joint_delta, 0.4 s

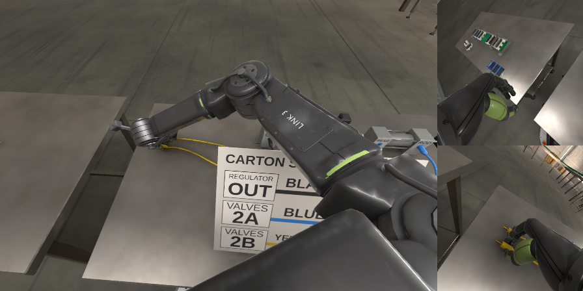R joints 87 3 -120 71 -124 68 -58, 582 -10 16, 6 10 -99, 83 -56 -1, 9, tips 15 34 124, 23 58 125, 7 58 125, -10 41 57, -21 41 53. L joints 132 71 -99 124 -84 105 -88, 361 303 343, -14 -23 -96, -74 -62 26, 20, tips 15 -30 125, 24 -64 125, 6 -64 125, -10 -40 66, -21 -39 60. Torso joints 471. Base. Head -23 52. Camera 92 -27 583, 56 -24 -79, -39 -92 0

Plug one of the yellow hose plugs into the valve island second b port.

R516501507511516520492491t502520493i499491497m498490495r499501499l500501498 L500500500500500500500499t500500500i500499500m500499500r500500500l501500500 B500500500
